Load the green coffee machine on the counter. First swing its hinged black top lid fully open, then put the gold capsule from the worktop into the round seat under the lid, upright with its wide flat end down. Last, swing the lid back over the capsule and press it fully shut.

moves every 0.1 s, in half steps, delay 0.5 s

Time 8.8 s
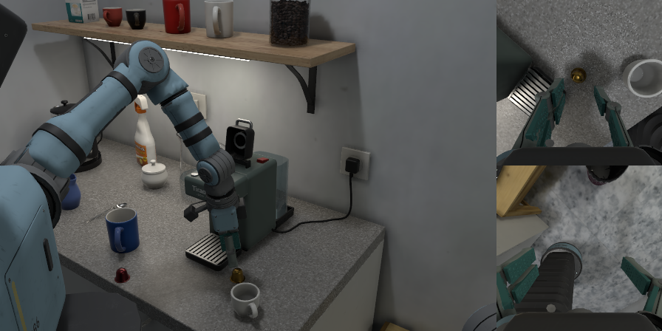C524 R558636329500600500517500401120e501598319 L488652471511598514512513402046e447545468

L511538511
L509548512
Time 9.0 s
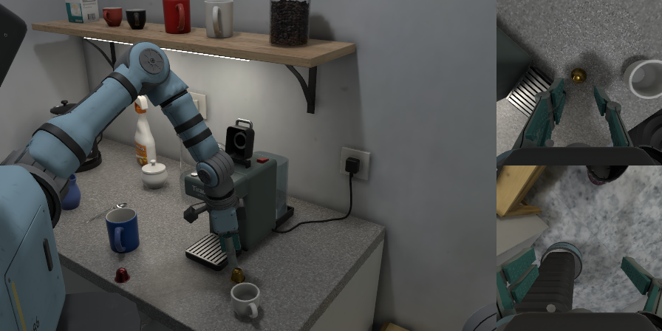C524 R558636328500600500517500401120e501598319 L487652471511598514513512402046e447546468

L509548510
L506538507
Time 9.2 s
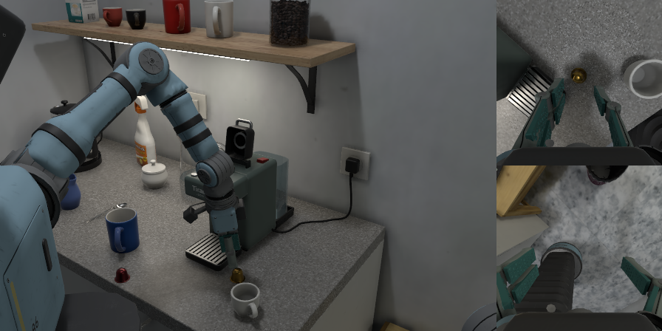C524 R557636328500600500517500401120e501598319 L487653471512598514513512402046e447546468

L503524503
hold
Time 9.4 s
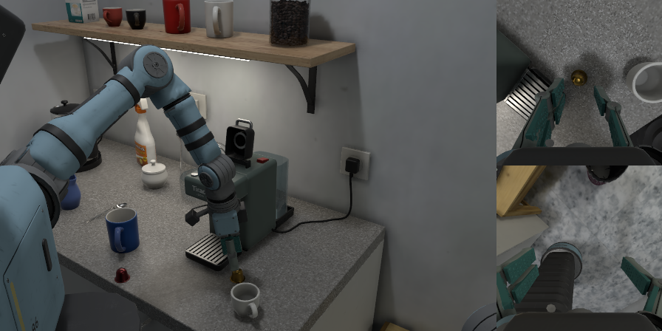C524 R557636328500600500517500401120e501598319 L489657472511598514513512402046e451549467

hold
hold
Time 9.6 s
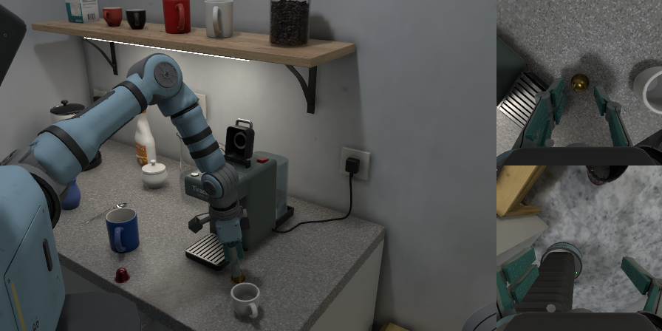C524 R558636328500600500517500401120e501598319 L490661473511598514513512402046e453551467

L500500500502500499476
hold
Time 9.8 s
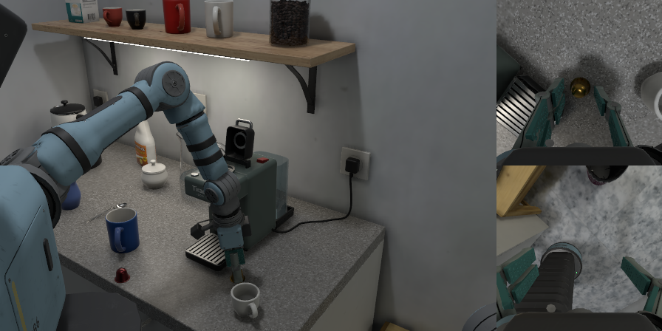C524 R558636329500600500517500401120e501598319 L490665474511598514513512402046e457554466

hold
hold
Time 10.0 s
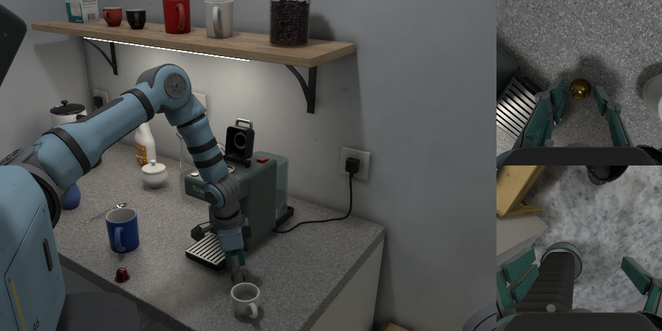C524 R558636329500600500517500401120e501598319 L490666474511598514513512402047e457555465

hold
hold
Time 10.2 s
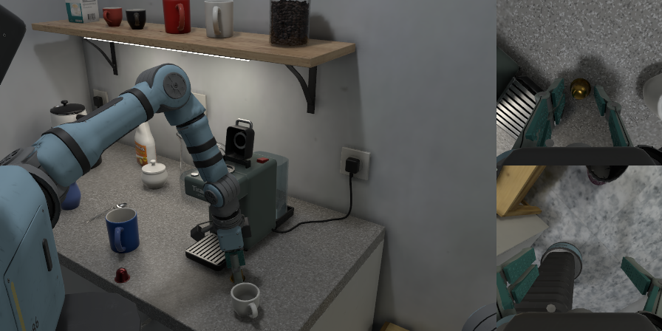C524 R557636328500600500517500401120e501598319 L490666474512598515513513402046e457555465

L500480500
L499458498
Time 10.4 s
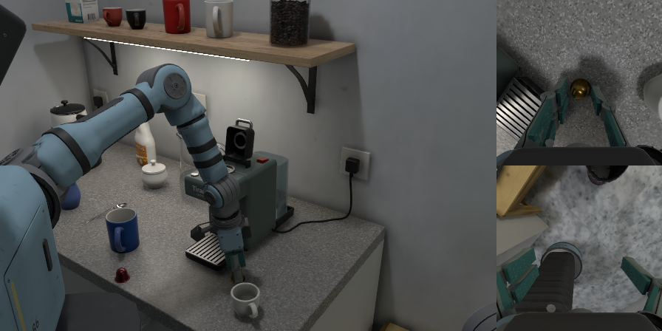C524 R558636328500600500517500401120e501598319 L490666474512598515513513402027e457555465

L497434495
L492418492498498501500
L489408489498496501500
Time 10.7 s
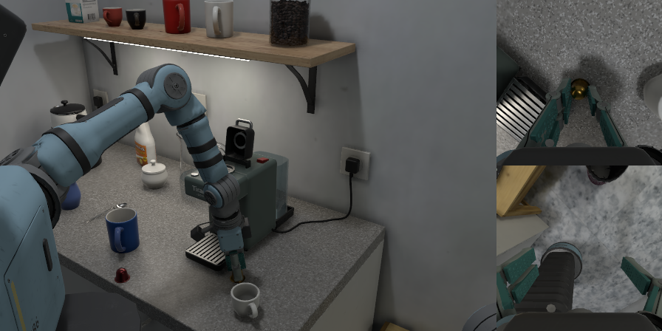C524 R558636328500600500517500401120e501598319 L490666474512598515513513402025e457555465

L487406489
L481408493499496502500
